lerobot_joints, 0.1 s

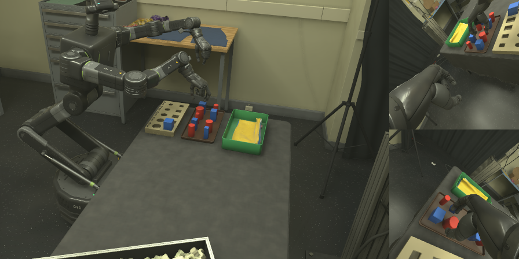R joints 93 10 -81 81 47 -84 71, 610 33 105, 0 0 -100, 100 -1 0, 47, tips 15 16 125, 24 78 126, 7 78 126, -10 40 66, -21 39 60. L joints 90 69 -64 95 95 -71 -12, 544 346 183, 0 0 -100, -81 59 0, 16, tips 15 -25 124, 16 -68 126, 6 -44 74, -10 -40 66, -21 -39 60. Torso joints 175. Base. Camera 964 -1642 932, -19 84 -51, 97 24 4
{"right_j1.pos": 93.2, "right_j2.pos": 9.9, "right_j3.pos": -81.0, "right_j4.pos": 81.3, "right_j5.pos": 47.2, "right_j6.pos": -84.0, "right_j7.pos": 71.0, "right_grip.pos": 49, "right_thumb_x.pos": 15.4, "right_thumb_y.pos": 15.8, "right_thumb_z.pos": 124.7, "right_index_x.pos": 24.1, "right_index_y.pos": 78.2, "right_index_z.pos": 125.6, "right_middle_x.pos": 6.7, "right_middle_y.pos": 77.8, "right_middle_z.pos": 125.6, "right_ring_x.pos": -9.7, "right_ring_y.pos": 39.7, "right_ring_z.pos": 66.1, "right_little_x.pos": -21.1, "right_little_y.pos": 38.8, "right_little_z.pos": 59.8, "left_j1.pos": 90.0, "left_j2.pos": 68.8, "left_j3.pos": -63.6, "left_j4.pos": 94.8, "left_j5.pos": 95.0, "left_j6.pos": -70.7, "left_j7.pos": -11.7, "left_grip.pos": 17, "left_thumb_x.pos": 14.9, "left_thumb_y.pos": -24.8, "left_thumb_z.pos": 124.0, "left_index_x.pos": 15.5, "left_index_y.pos": -68.2, "left_index_z.pos": 125.7, "left_middle_x.pos": 6.4, "left_middle_y.pos": -43.6, "left_middle_z.pos": 74.4, "left_ring_x.pos": -9.9, "left_ring_y.pos": -40.2, "left_ring_z.pos": 66.1, "left_little_x.pos": -21.1, "left_little_y.pos": -39.4, "left_little_z.pos": 59.8, "t1.pos": 175.2, "forward.pos": 0.0, "left.pos": 0.0, "turn_left.pos": 0.0}

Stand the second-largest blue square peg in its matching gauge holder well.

{"right_j1.pos": 91.8, "right_j2.pos": 4.9, "right_j3.pos": -81.9, "right_j4.pos": 74.5, "right_j5.pos": 45.1, "right_j6.pos": -81.3, "right_j7.pos": 70.7, "right_grip.pos": 49, "right_thumb_x.pos": 15.4, "right_thumb_y.pos": 16.1, "right_thumb_z.pos": 124.7, "right_index_x.pos": 24.0, "right_index_y.pos": 79.0, "right_index_z.pos": 125.6, "right_middle_x.pos": 6.7, "right_middle_y.pos": 77.7, "right_middle_z.pos": 125.6, "right_ring_x.pos": -9.8, "right_ring_y.pos": 40.1, "right_ring_z.pos": 65.5, "right_little_x.pos": -20.8, "right_little_y.pos": 38.7, "right_little_z.pos": 59.8, "left_j1.pos": 90.0, "left_j2.pos": 68.8, "left_j3.pos": -63.6, "left_j4.pos": 94.8, "left_j5.pos": 94.9, "left_j6.pos": -70.7, "left_j7.pos": -11.6, "left_grip.pos": 17, "left_thumb_x.pos": 14.9, "left_thumb_y.pos": -24.9, "left_thumb_z.pos": 124.0, "left_index_x.pos": 14.6, "left_index_y.pos": -68.5, "left_index_z.pos": 124.8, "left_middle_x.pos": 5.7, "left_middle_y.pos": -44.0, "left_middle_z.pos": 74.4, "left_ring_x.pos": -10.0, "left_ring_y.pos": -40.0, "left_ring_z.pos": 66.0, "left_little_x.pos": -21.7, "left_little_y.pos": -39.4, "left_little_z.pos": 59.2, "t1.pos": 175.1, "forward.pos": 0.0, "left.pos": 0.0, "turn_left.pos": 0.0}
